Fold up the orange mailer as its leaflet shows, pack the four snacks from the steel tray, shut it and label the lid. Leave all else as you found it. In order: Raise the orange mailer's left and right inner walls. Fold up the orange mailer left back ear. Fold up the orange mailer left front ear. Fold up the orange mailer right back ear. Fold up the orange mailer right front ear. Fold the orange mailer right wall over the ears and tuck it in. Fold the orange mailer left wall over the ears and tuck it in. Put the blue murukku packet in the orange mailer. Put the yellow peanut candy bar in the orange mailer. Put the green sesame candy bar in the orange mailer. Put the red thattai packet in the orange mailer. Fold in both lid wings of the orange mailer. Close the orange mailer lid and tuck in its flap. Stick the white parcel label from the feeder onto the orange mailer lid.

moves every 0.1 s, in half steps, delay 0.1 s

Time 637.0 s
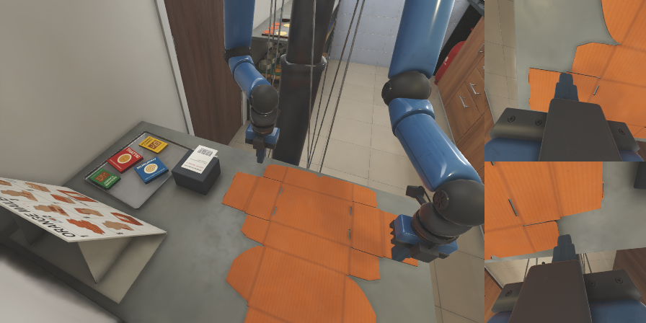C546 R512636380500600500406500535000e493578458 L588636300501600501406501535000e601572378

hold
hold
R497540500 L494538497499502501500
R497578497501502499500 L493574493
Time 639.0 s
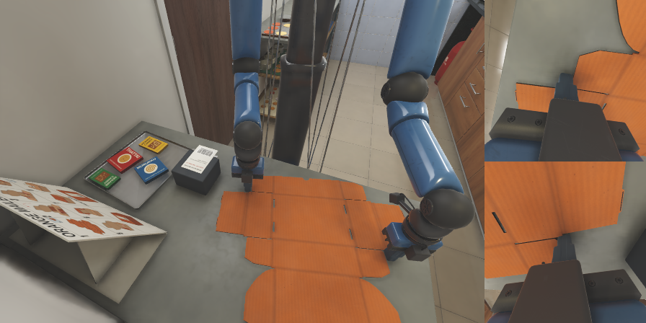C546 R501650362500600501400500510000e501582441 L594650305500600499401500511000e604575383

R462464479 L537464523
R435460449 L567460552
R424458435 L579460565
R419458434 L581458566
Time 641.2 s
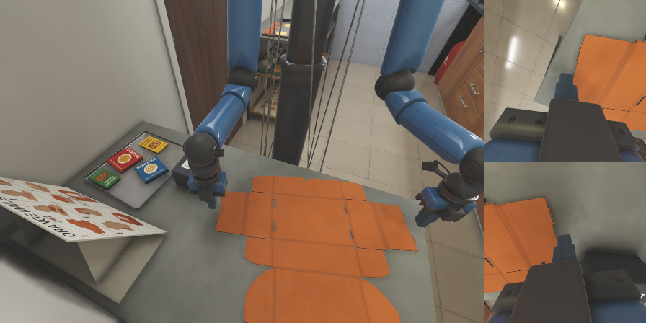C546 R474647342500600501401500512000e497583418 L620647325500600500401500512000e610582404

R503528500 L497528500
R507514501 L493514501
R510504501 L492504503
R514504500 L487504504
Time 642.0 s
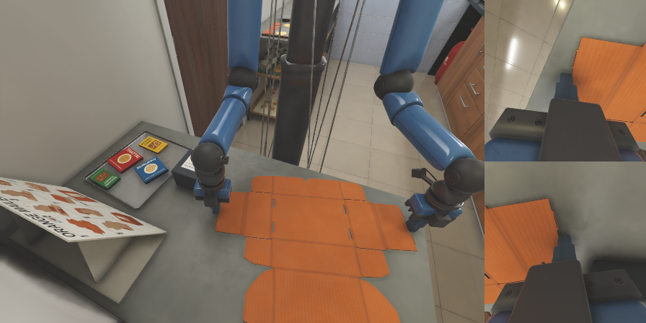C546 R476650341499600500401499512000e498583418 L618650325501600499401501512000e610582404

R514474500 L489472503
R517466500 L484466504
R520462500 L482464504
R524464499 L476464504
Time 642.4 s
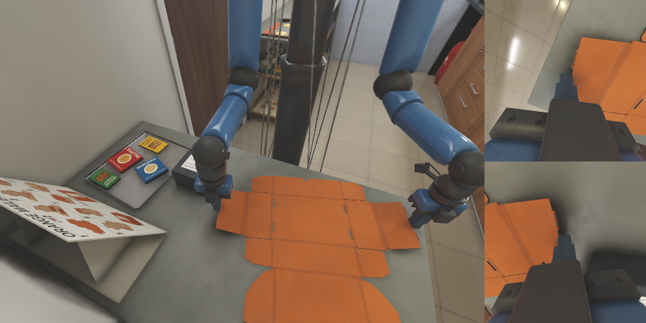C546 R478643341498600500401498512000e498583418 L616643325501600499401501512000e609582405

R528468497 L472466506
R533470496 L469470506
R537472497 L466476506
R538478496 L463480506
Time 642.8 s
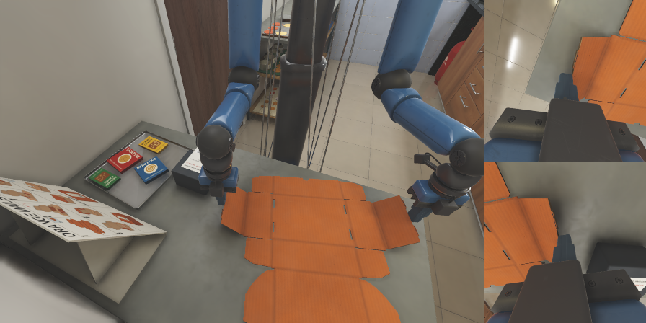C546 R483635341499600500401499512000e499583418 L611635326501600499401501511000e609582406

R541484496 L460486506
R535492496 L466492506
R504508501 L497508503
R470526504 L530526499
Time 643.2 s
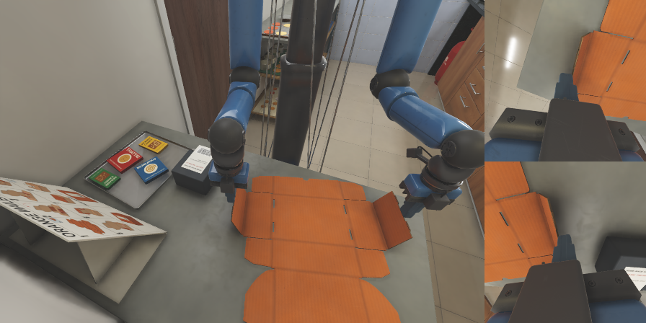C546 R487633340499600500401499512000e499583418 L606633326500600499401501512000e608582406

R453544507 L548544494
R451552507 L551552494
R456532501 L544532490
R469498494 L533502482
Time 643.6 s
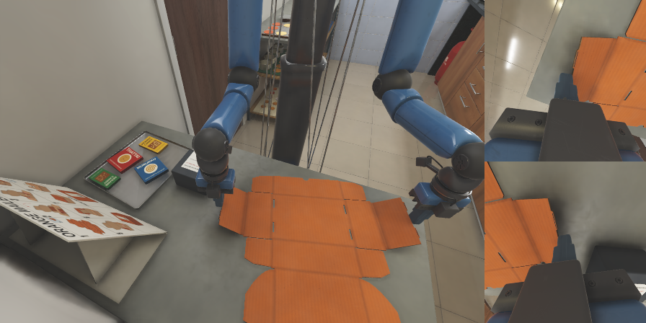C546 R477641341500600500401500511000e498583418 L616641325500600500401500512000e610582405

R516470496 L513480465
R568460500 L493476453
R596474497 L477478449
R606492490 L466484452
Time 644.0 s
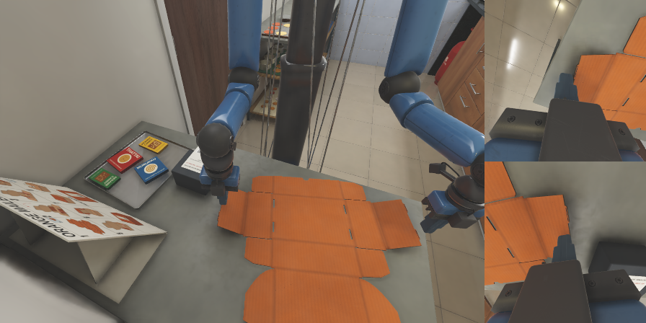C546 R488635340500600500401500511000e499583419 L616636315500600500401500512000e610579395

R609502487 L455492458
R607504486 L448496465
R607504486 L443500469
R609502487 L443500472
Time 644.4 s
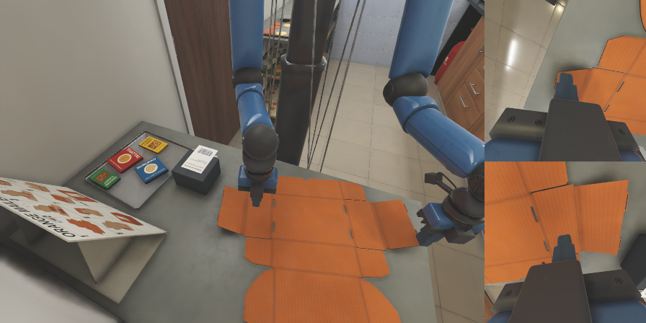C546 R512635337499600501401499511000e502582416 L605636307500600500401500512000e607577387

R610502489 L443500472
R603502487 L448500476
R564502493 L469500486
R523502497 L490500496
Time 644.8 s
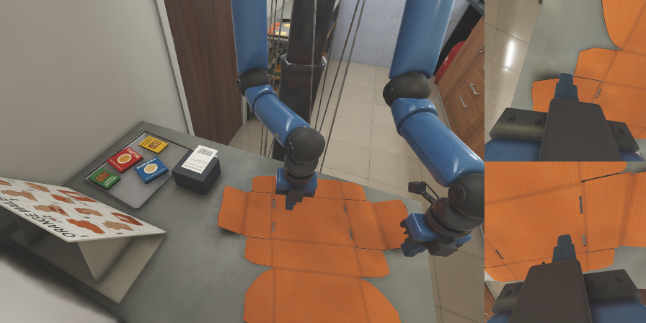C546 R532636335499600501401499511000e507581410 L595636302500600500401500512000e604574381

R501500499
L499498501
hold
hold
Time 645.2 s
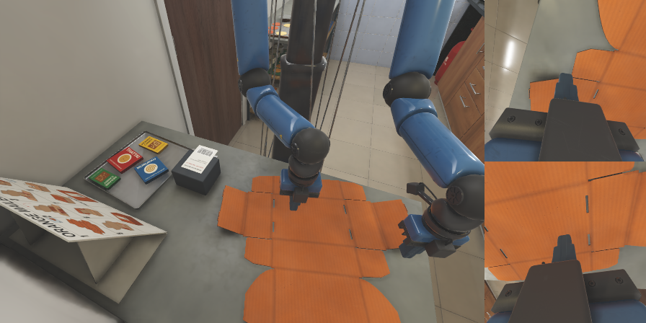C546 R532636335500600500401500512000e507581410 L594636302500600500401500512000e604574381

hold
R499500499
hold
hold
hold
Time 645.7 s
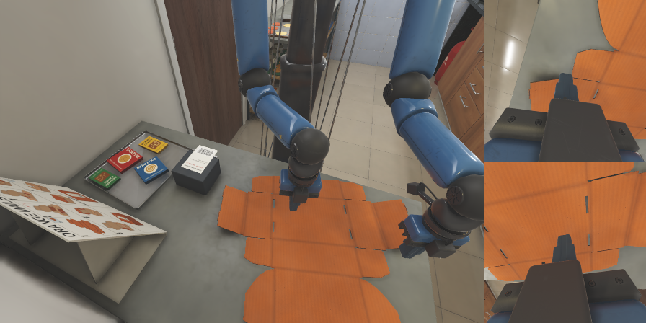C546 R532636335500600500401500512000e507581410 L594636302500600500401500512000e604574381

R500538503 L501546501
R501574504 L501588501
R501568501 L499576501
R501546499 L496542499
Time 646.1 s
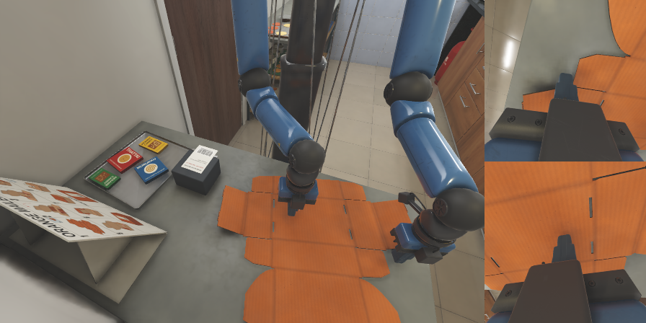C546 R532647335500600501401500512000e507581410 L594649302500600500401500512000e603573380

R500530500 L492518500
R499520501 L487506504
R499518501 L484504504
L483502503
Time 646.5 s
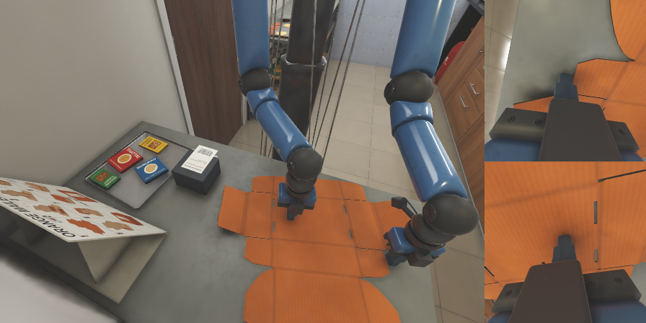C546 R532650335500600500401500512000e507581409 L592650303500600499401500512000e603573379

L487498499
L489490500501500504500
L489480500503500514500
L486476500504500524500
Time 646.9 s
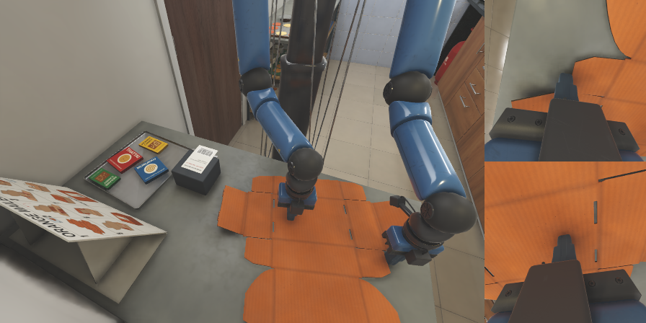C546 R532650335499600500401499512000e507581410 L592648302497600500401497511000e603573380

L483476500504502533500
L480478500506502537500
L476478501506500534500
L470478501504500530500
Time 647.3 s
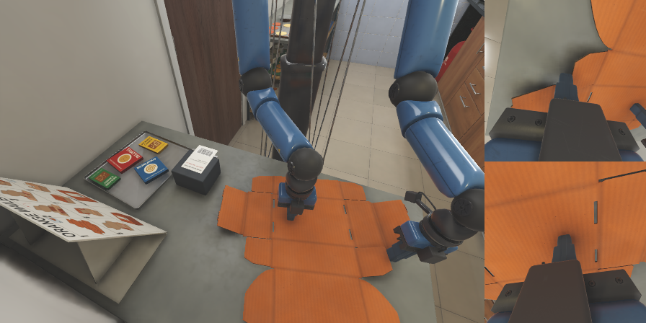C546 R532650335499600500401499512000e507581410 L590643303474597502404474511000e607573380

L460480503503500520500
L452480506
L448478504500500497500
L443482503499500493500
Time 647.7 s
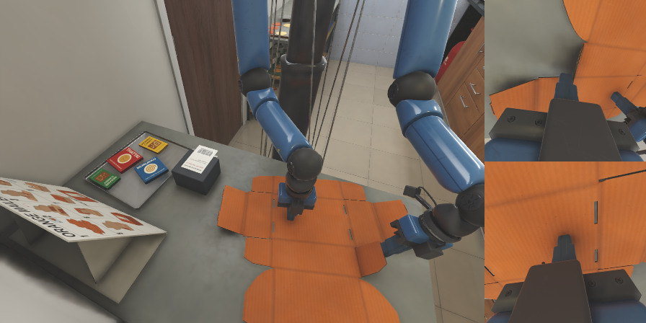C546 R532650335500600500401500512000e507581410 L580638304467594503406467511000e605574381

L442494504500500492500
L442504504500500492500
L443518503500500494500
L446532503500500494500
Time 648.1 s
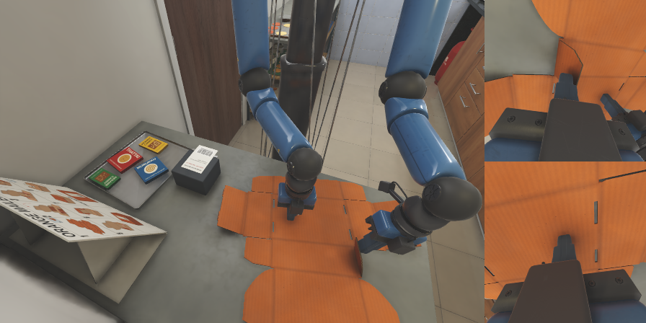C546 R532650335500600500401500512000e507581410 L567638306473596503404473511000e600574381

L458542503
L467546501500500497500
L482534499
L496510501
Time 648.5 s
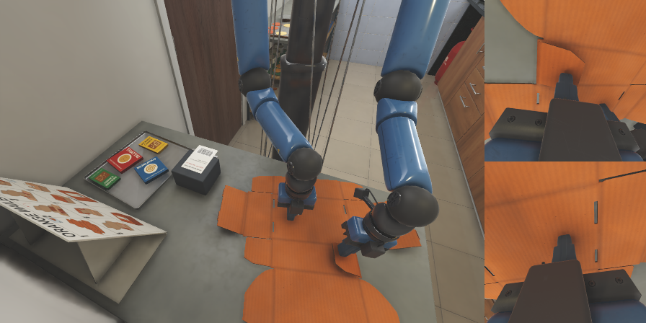C546 R532650335500600500401500512000e507581410 L560647306476597502404476511000e596572379

L509468523499500499500
L524438549500500497500
L550446566501500493500
L575472572500500489500
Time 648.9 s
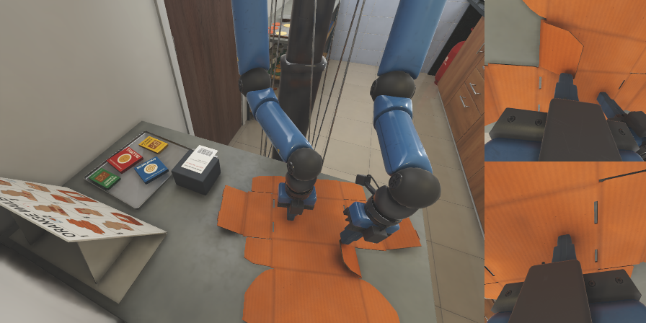C546 R532650335500600500401500512000e507581409 L565637316478598502403478511000e600578392

L584490575500500489500
L585496576500500489500
L581504578500500486500
L578512580500500483500
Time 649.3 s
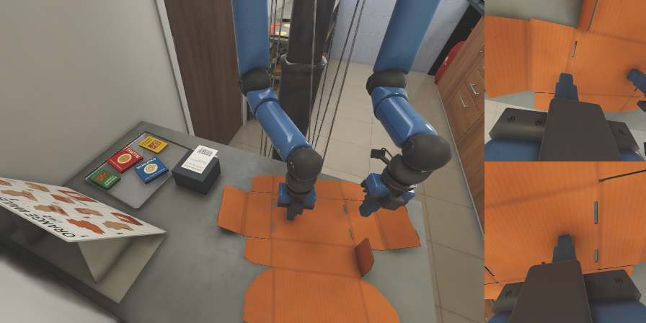C546 R532650335500600500401500512000e507581410 L583635333487599500401487512000e606583411

L576516582500500483500
L572522581500500486500
L555548564500500489500
L537570542500500492500
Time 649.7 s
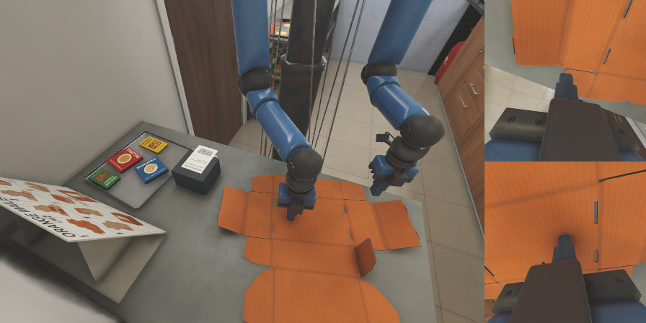C546 R532650335500600500401500512000e507581409 L598641351497600499401498512000e609583430

L517562520
L503538503
L492518497
L486508497
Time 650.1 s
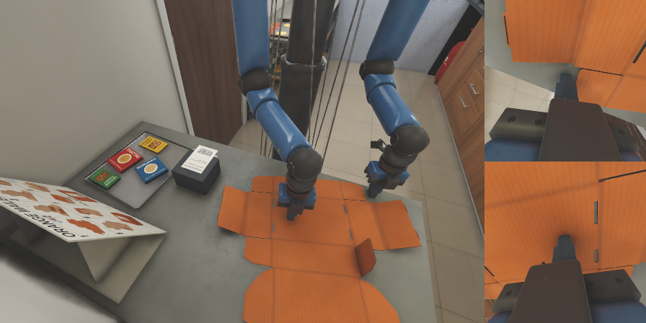C546 R532650335500600500401500512000e507581410 L600651354499600499401500512000e610582432

L484504499
L482502499
L484496499
L490490499
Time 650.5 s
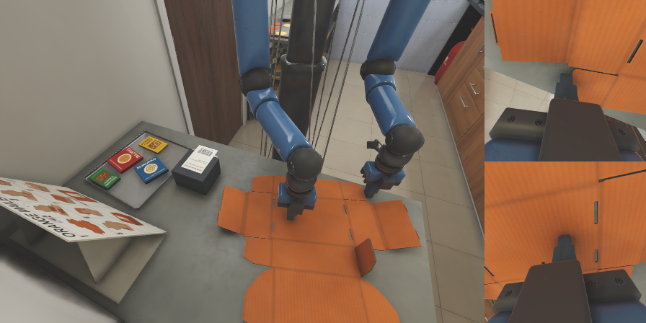C546 R532650335500600500401500512000e507581410 L598650354500600499401500512000e610583432

L489482497501500513500
L487476499503500525500
L486476497504500533500
L483476497506500537500
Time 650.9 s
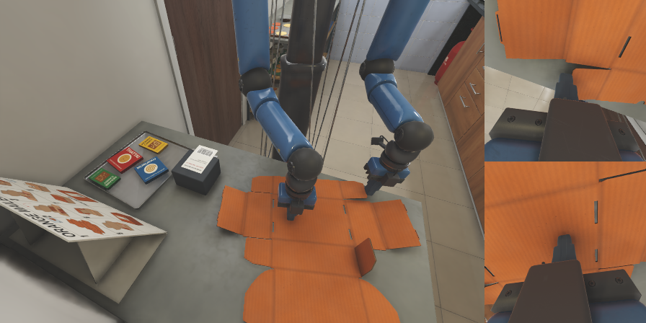C546 R532650335500600500401500512000e507581409 L597646354486599501402486511000e609582433

L477476497504502535500
L473476499503502531500
L462476499501500518500
L451478501
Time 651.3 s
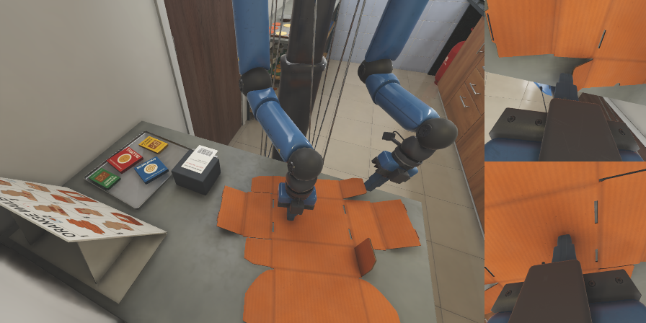C546 R532650335499600500401499511000e507581409 L592640354467594503406467511000e608583432

L443482503501500499500
L442484504500500494500
L442494504499500493500
L442504504499500493500
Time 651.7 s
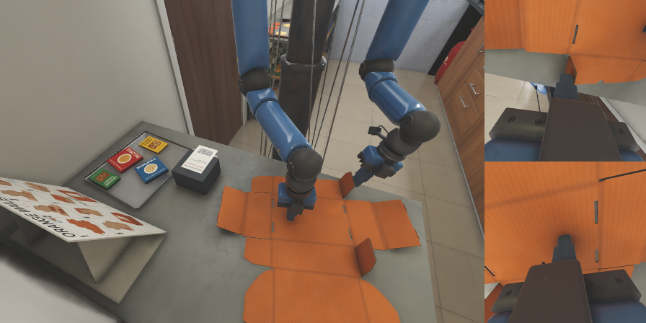C546 R532650335500600500401500511000e507581410 L580637356470595503405470511000e610582433

L443518503500500494500
L448530504501500496500
L458540503501500496500
L467546501500500497500
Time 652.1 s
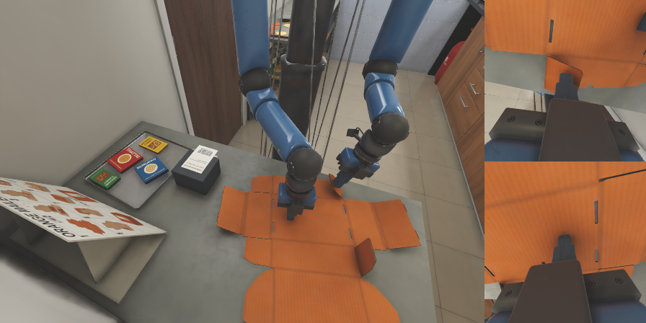C546 R532650335500600500401500511000e507581410 L568643357475597503404475511000e612583430

L482534499499500499500
L493508499
L497458497500502494500
R499510501 L497416494499506490513
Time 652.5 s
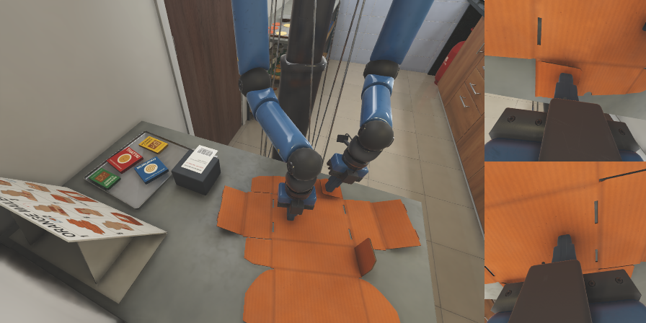C546 R532650335500600500401500511000e507581410 L566643358478597502403478512000e612583429

R489470497 L491416480496528490500
R472428486 L484438467494552489527
R439432465 L479464462493566490500
R407466449 L479484462493572493529
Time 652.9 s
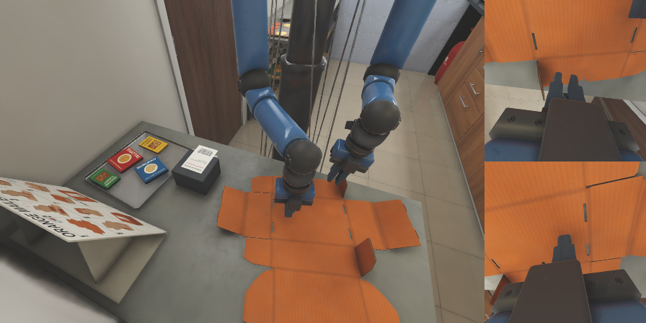C546 R525639331500600500401500511000e506581408 L563629352486599503412486545027e607583420

R391484445 L479496462494574494500
R390488441 L477500460494576494516
R390488441 L480500460492576494500
R398490444 L480500460492574494515
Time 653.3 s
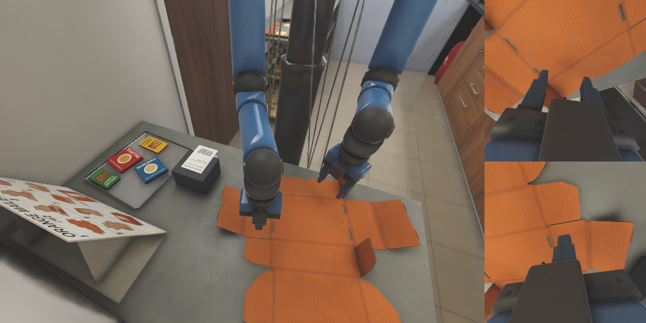C546 R501636318501600501401501512000e501578398 L558628343493600504450493586057e601582409

R438494466 L480500460493574496500
R479496490 L480504460493572496510
L484528467493562496500
L489548477494548497500
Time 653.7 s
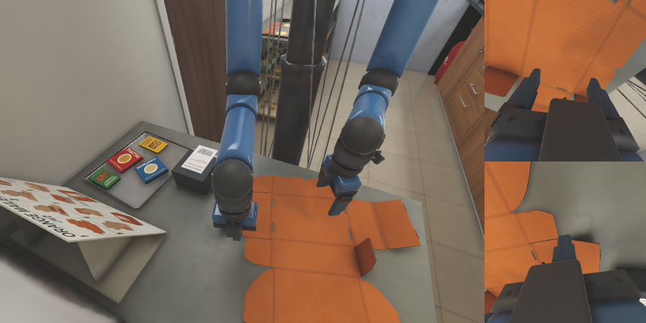C546 R493636314500600501401500512000e498576393 L554631334499600502500498600081e596580402

L494536489497526497500
hold
hold
L500500500499500501500
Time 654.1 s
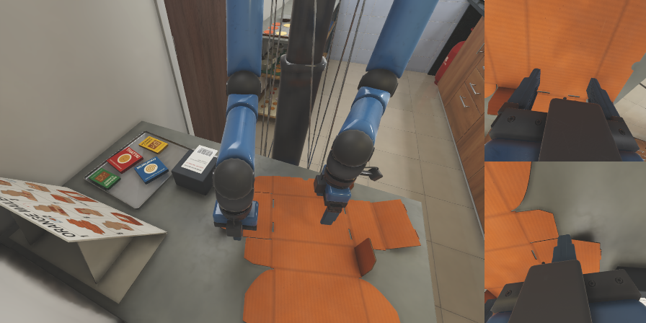C546 R493636314500600500401500512000e498576393 L553636333500600501512499599081e595580400

hold
hold
R497546500 L496538501500498500500
R496588499 L493574501
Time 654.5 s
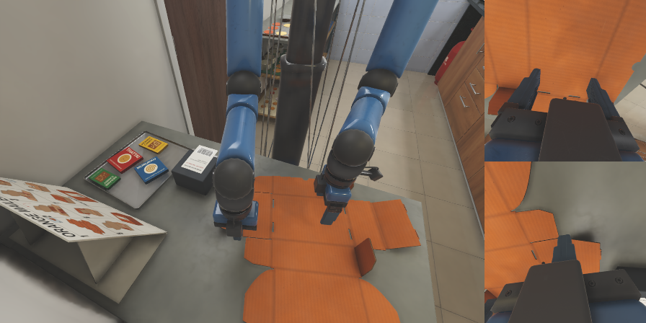C546 R493639314500600500401500512000e498576393 L553639333500600500512500599081e595580401

R499576499 L496568501
R503542497 L499546499
R508518500 L500530500
R513506501 L501520501
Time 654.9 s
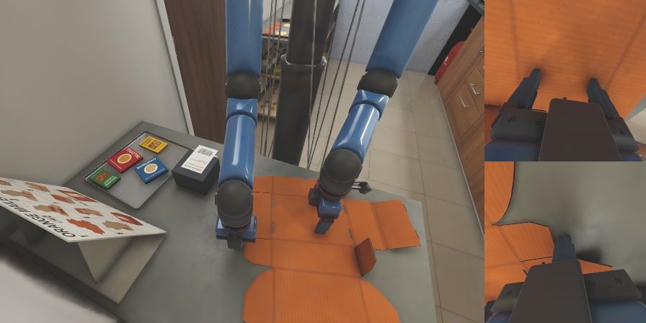C546 R493651313500600500401500512000e498575391 L552650333500600500511500599080e595579400

R516504499 L500518503
R517502497
R513498496
R507490496500498497500
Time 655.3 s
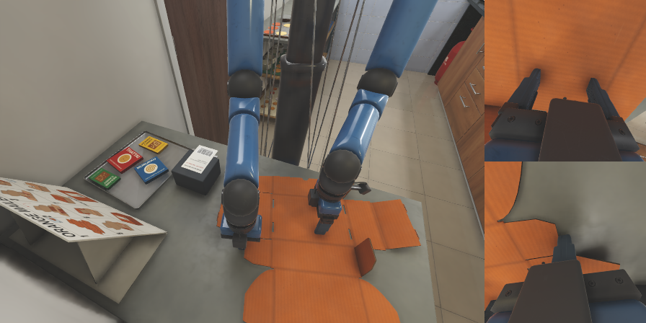C546 R496650314499600500401499512000e499575391 L552650333500600500511500599080e594579399

R507480496499498487500
R510476496497500475500
R513476496496500467500
R516476496496500465500
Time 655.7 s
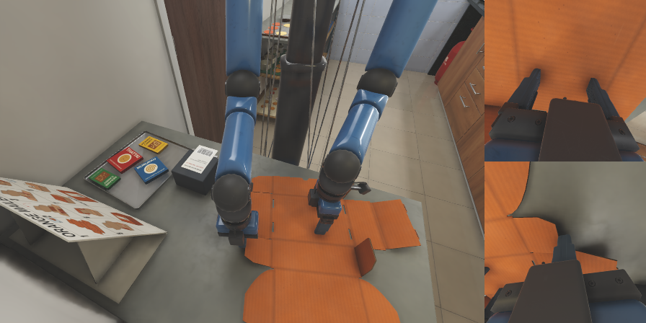C546 R496646313514599498402514511000e497576393 L552650333500600500511500599080e594579399

R520476494497500466500
R527478493497500472500
R538478493499500482500
R548478491
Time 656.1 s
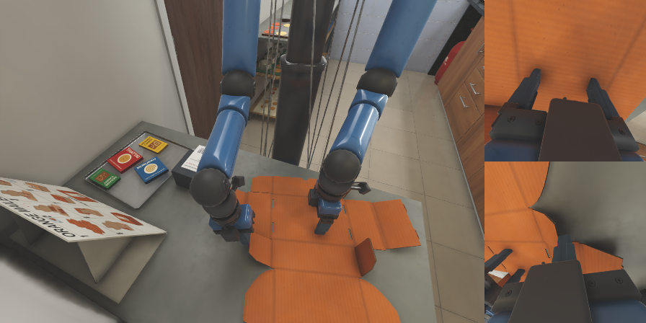C546 R501640313533594496406533511000e495576393 L552650333500600500511500599080e594579399

R552480490501500501500
R555484490500500506500
R557492491500500508500
R558504490501500507500
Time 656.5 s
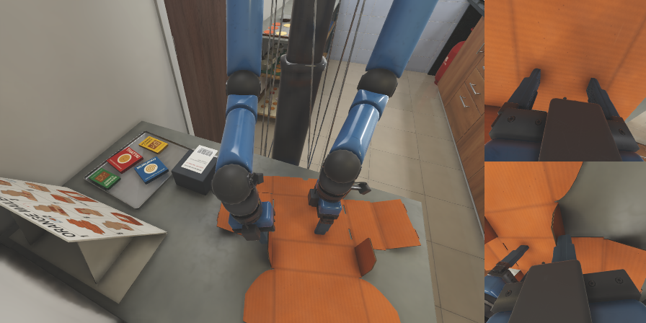C546 R514637312529596497405530511000e499576393 L552650333500600500511500599080e594579399

R555518490501500507500
R551530491
R541542493501500504500
R531546494501500504500
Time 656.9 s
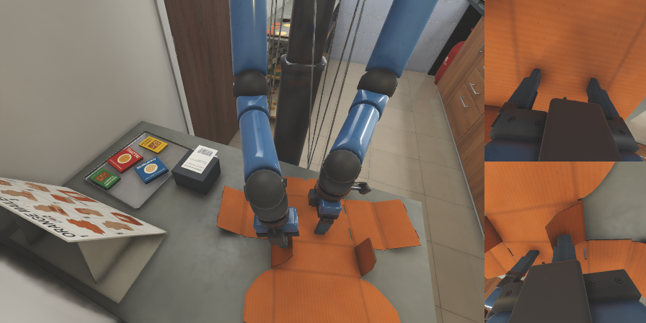C546 R525643310525597498404525511000e504575390 L552650333500600500511500599080e594579399

R518534496
R506510500
R496468524500500500500
R487438555500500503500
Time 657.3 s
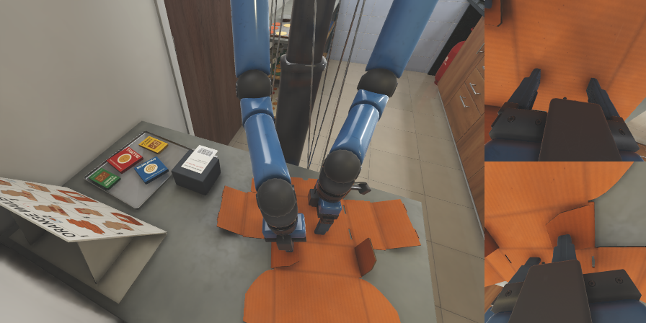C546 R527643312524597498404524511000e504576392 L552650333500600500511500599080e594579399

R466448576501500507500
R446472588503500511500
R436488592503500511500
R436494595503500511500
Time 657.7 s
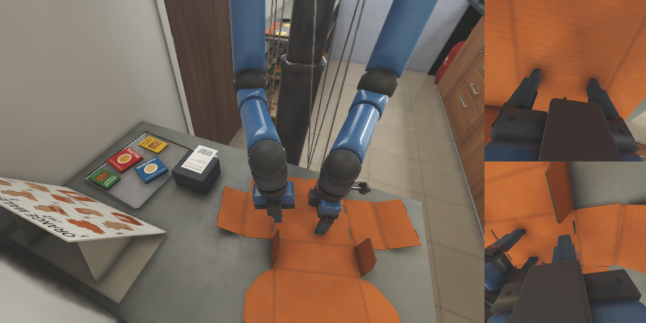C546 R517635331517599498402517511000e502582411 L552650333500600500511500599080e594579399

R438504596503500514500
R444512599504498516500
R446516599504500516500
R451522595503500514500
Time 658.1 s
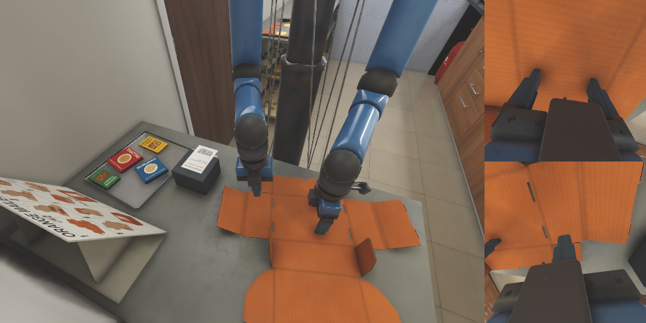C546 R505637353506600499401506511000e501583433 L552650333500600500511500599080e594579399

R461548574503500511500
R473570550503500508500
R487560524
R499538504
